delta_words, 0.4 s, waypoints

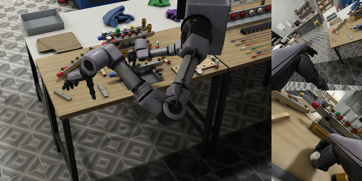R -31 1308 1978, -1 100 1, -41 -1 91, 22, tips 15 28 124, 22 65 125, 5 66 125, -12 42 56, -28 40 51. L -215 877 1131, 0 100 0, 75 0 -66, 96, tips 15 12 123, 26 -105 124, 5 -106 125, -16 -106 122, -40 -102 103. Base. Camera 1335, 0 61 79, 100 1 0

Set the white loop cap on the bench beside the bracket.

R down 3 tipaway 0 close 14t503519494i499489497m500491497r500499500l500500500 Lt500500500 B500500500
